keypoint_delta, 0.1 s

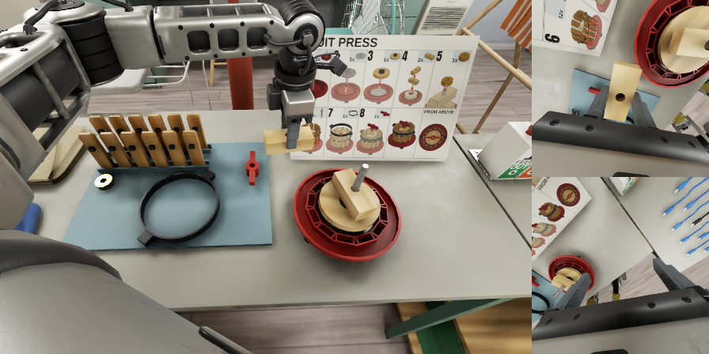R 472 225 276, 0 100 0, 90 0 -43, 110. L 48 366 402, 0 100 0, 16 0 -99, 40. Base. Head 26 52. Camera 526, 0 78 62, 100 0 0

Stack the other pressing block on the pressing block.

L535473470496500539507500461 B500500500
